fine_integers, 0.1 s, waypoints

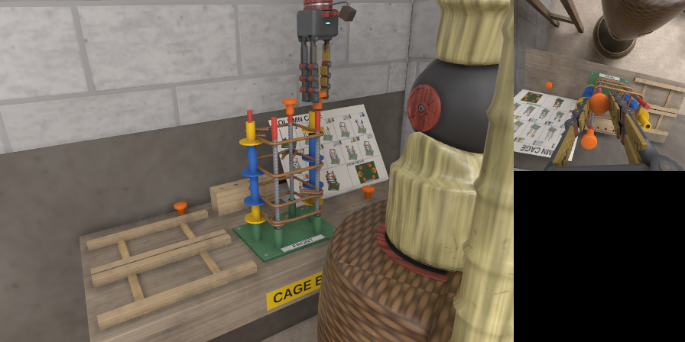R 379 -282 394, 0 0 -100, 17 98 0, 39. Base. Camera -25 481 518, 58 -74 -35, -80 -60 -5
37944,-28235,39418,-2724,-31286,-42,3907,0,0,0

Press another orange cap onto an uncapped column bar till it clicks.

37836,-28216,38357,-2695,-31292,-9,3015,6,-64,0
